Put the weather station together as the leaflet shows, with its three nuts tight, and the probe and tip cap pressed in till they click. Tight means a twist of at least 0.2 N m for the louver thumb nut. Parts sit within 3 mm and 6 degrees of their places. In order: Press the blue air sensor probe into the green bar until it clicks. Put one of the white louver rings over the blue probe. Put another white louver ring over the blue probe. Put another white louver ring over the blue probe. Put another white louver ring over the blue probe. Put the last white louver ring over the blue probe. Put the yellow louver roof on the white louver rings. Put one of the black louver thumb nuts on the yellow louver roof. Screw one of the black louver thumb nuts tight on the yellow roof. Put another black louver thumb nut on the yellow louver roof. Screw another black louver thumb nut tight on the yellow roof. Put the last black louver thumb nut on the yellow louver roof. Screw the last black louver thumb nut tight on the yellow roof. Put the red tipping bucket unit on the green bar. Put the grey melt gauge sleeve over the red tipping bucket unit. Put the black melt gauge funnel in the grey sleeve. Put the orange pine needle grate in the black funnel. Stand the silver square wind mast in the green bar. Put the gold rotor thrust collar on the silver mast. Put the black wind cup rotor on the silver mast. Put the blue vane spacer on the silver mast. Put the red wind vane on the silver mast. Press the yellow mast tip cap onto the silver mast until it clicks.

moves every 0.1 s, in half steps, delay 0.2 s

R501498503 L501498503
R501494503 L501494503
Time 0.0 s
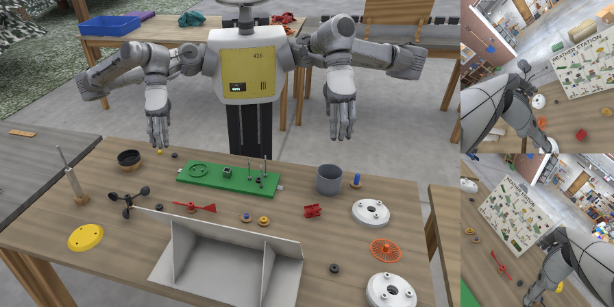C536 R445640467500600500498500400104t509490633i525612635m507613635r489613631e373621527 L565621437500600500502500600104t509510633i525388635m507387635r489387631e638609501

R501482503e501488496 L501484503e499486497
R501468503e501470498 L501468503e497472497
R501454503e501458498 L501454504e497460497
R501446504e504454495 L501444504e495454496
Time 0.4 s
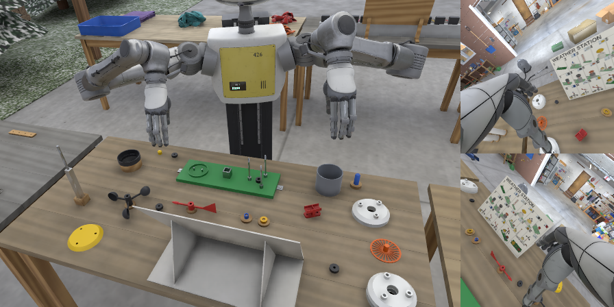C536 R446637467500600500498500400104t509490633i525612635m507613635r489613631e373620527 L565619437500600500502500600104t509510633i525388635m507387635r489387631e638607501

R499446502e504456495 L501446503e497454497
R499452502e501460496 L501454503e497458497
R501454503e501458496 L499454502e499458497
R501454503e501456496 L501452503e499456497
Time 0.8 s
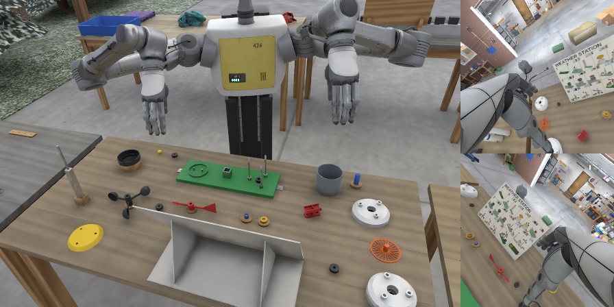C536 R445627467500600500498500400104t509490633i525612635m507613635r489613631e373610527 L565608437500600500502500600104t509510633i525388635m507387635r489387631e638598500

R501452503e501456496 L501452503e499454497
R501452503e501456496 L501454503e499456497
R501454503e501456498 L501456503e499458497
R501462503e500460500 L501462503e501462498
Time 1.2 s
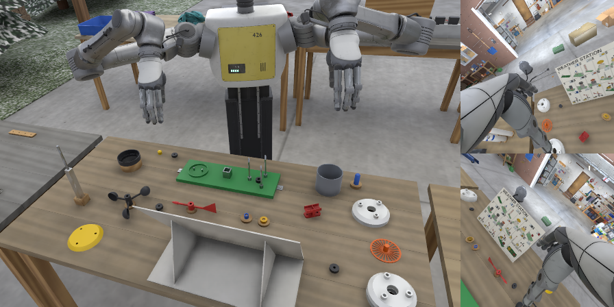C536 R445617467500600500498500400104t509490633i525612635m507613635r489613631e373600527 L565599437500600500502500600104t509510633i525388635m507387635r489387631e638588500

R501474503e500472500 L501474503e499474497
Le497490497
hold
hold
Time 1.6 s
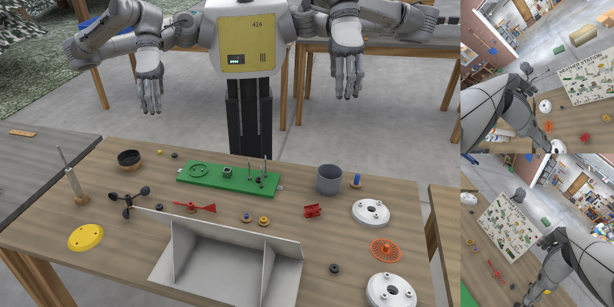C536 R446610467500600500498500400104t509490633i525612635m507613635r489613631e373592527 L565592437500600500502500600104t509510633i525388635m507387635r489387631e638580500

hold
hold
hold
R505500504501500496500
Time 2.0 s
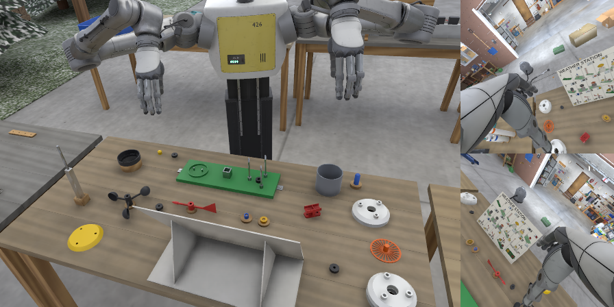C536 R446610467500600500498500400104t509490633i525612635m507613635r489613631e373592527 L565592437500600500502500600104t509510633i525388635m507387635r489387631e638580500

R515506507505502491500
R528514511510502482500e504508495
R543520518516504471500e501512498
R555524524521508461500e506520496
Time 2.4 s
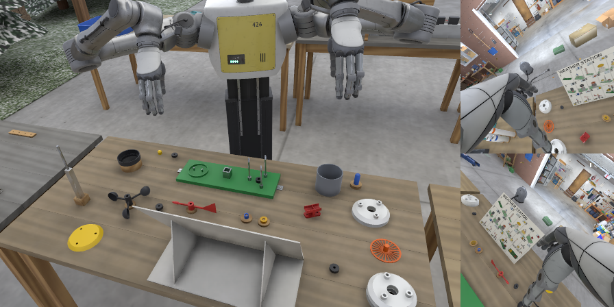C536 R448612468505600503497503400104t509490633i525612635m507613635r489613631e373592527 L565592437500600500502500600104t509510633i525388635m507387635r489387631e638580501

R566524530531512451500e503526497
R576518533537518443500e506530496
R583514535548524436500e506538496
R588504535558530431500e508542494
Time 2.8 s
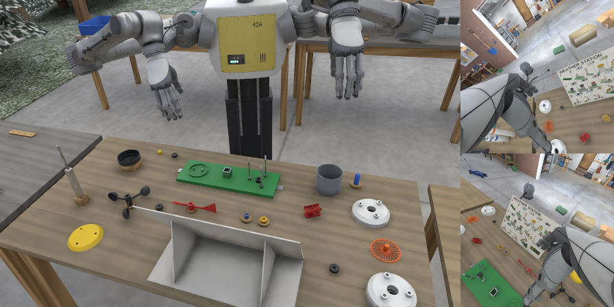C536 R461616474534592519494522403104t509490633i525612635m506613635r489613631e373596527 L565592437500600500502500600104t509510633i525388635m507387635r489387631e638579501

R587490530571538424500e509546497
R582476520584546422500e506550502
R571464502597554420500e510554503
R555458478612560421500e508556507
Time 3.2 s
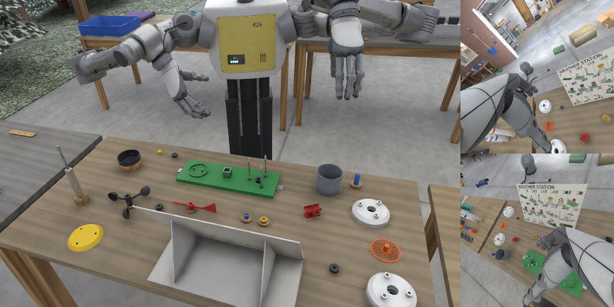C536 R481615481579549538495566425104t509490633i525612635m506613635r489613631e374603526 L565592437500600500502500600104t509510633i525388635m507387635r489387631e638580501

R537456451622564422500e507556511
R518456424625568425500e504550514
R499456407620568429500e503530511
R483456408606566433500e495512515
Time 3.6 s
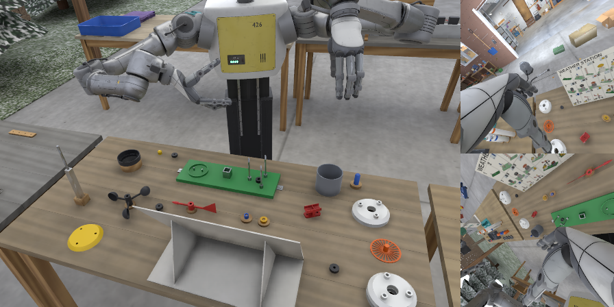C536 R492603473597476505524597493104t509490633i525612635m506613635r489613631e375613527 L565592437500600500502500600104t509510633i525388635m507387635r489387631e638580501

R471458415594564438500e494500513
R461458420589562439500e493494508
R455458424587558434500e498488499
R455462433587554432500
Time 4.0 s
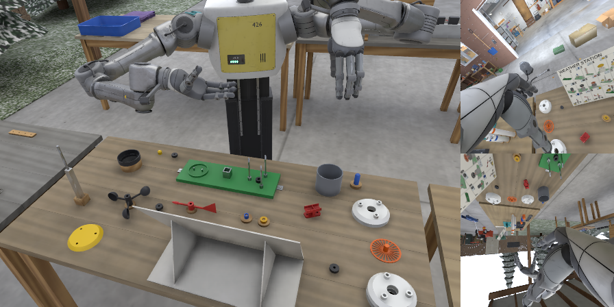C536 R487593450566458438571561534104t509490633i525612635m506613635r489613631e374616530 L565592437500600500502500600104t509510633i525388635m507387635r489387631e638579501

R457478444589548432500
R460498455589546432500
R461520466592546437500e508490482
R452538478594548444500e502478486
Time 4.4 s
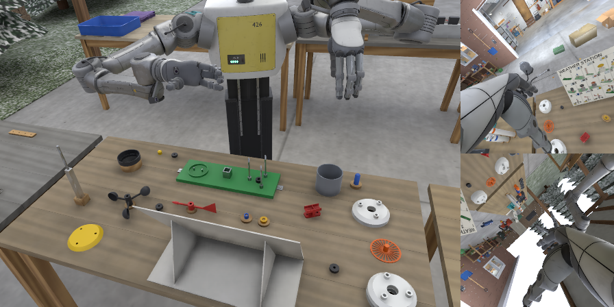C536 R476588435522491403598498522104t509490633i525612635m506613635r489613631e374612529 L565592437500600500502500600104t509510633i525388635m507387635r489387631e638580501

R438546490590548449500e497470495
R426542501584550456500e490462505
R422532513578550460500e489454507
R425526524571550464500e487454513
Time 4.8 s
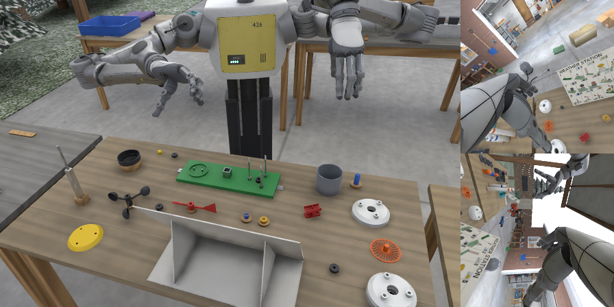C536 R464599430498551414588460474104t509490633i525612635m506613635r489613631e374608528 L565592437500600500502500600104t509510633i525388635m507387635r489387631e638580500

R432522535565548468500e486458517
R442518542559544473500e489458515
R452514550554540477500e492466512
R462508551546536481500
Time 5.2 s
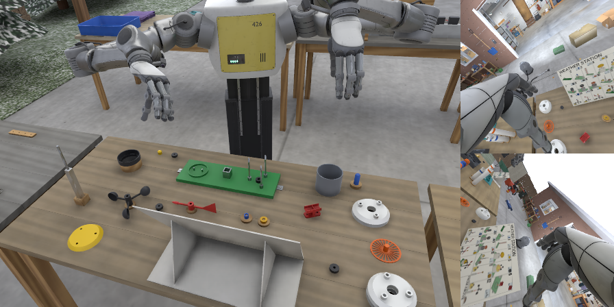C536 R448607437492587452560465428104t509490633i525612635m506613635r489613631e371598531 L565592437500600500502500600104t509510633i525388635m507387635r489387631e638579501

R469506551540532486500
R474502546535528490500
R480502542530522493500e499486502
R484500535523518495500 L501498503
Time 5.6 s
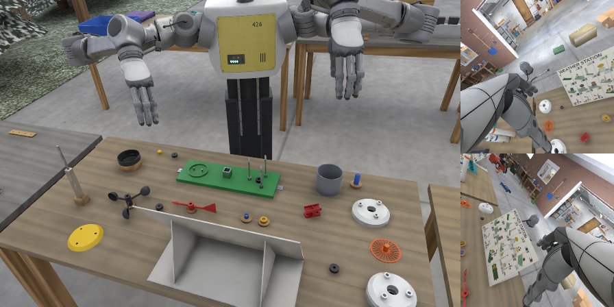C536 R441610448497599483536485408104t509490633i525612635m506613635r489613631e369591535 L565592437500600500502500600104t509510633i525388635m507387635r489387631e638579501

R489498526518512497500
R494498517511508497500
hold
R501498504
